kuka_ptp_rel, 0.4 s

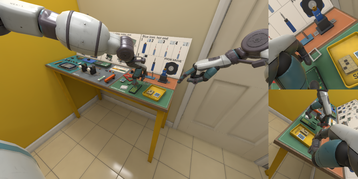R joints 117 28 -66 82 108 -76 -43, 794 35 104, -1 11 -99, -9 99 11, 0, tips 44 96 117, 40 136 150, 7 50 80. L joints -6 121 34 116 77 -48 58, 727 337 44, -8 -1 -100, -100 -1 8, 27, tips 24 -26 133, 25 -91 135, 9 -54 92. Torso joints 286. Camera 248 49 398, 67 45 -59, 56 -83 0

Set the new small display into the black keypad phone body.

R: PTP_REL {A1 -0.04, A2 0.03, A3 0.01, A4 -0.01, A5 0.02, A6 0.01, A7 -0.05}
L: PTP_REL {A1 3.31, A2 -8.33, A3 -2.79, A4 -2.86, A5 -2.25, A6 -0.03, A7 -6.95}
